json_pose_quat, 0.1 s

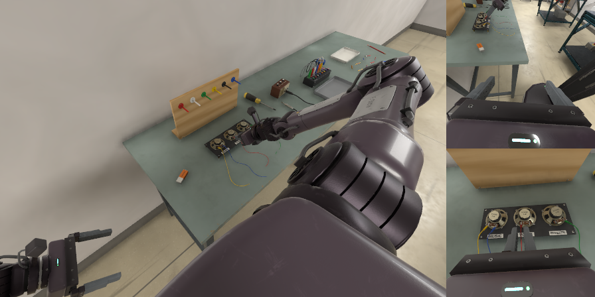R 459 -571 65, 70 -6 -71, -9 -100 0, 12. L 406 30 143, -29 -78 -56, -95 31 5, 110. Camera 106 -60 712, 42 -49 -76, -75 -66 0
{"right": {"position": [0.459, -0.571, 0.065], "rotation": [0.016, 0.923, -0.042, 0.382], "gripper": 0.012}, "left": {"position": [0.406, 0.030, 0.143], "rotation": [0.394, 0.525, -0.709, 0.259], "gripper": 0.110}}

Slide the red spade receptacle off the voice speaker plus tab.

{"right": {"position": [0.461, -0.571, 0.063]}}
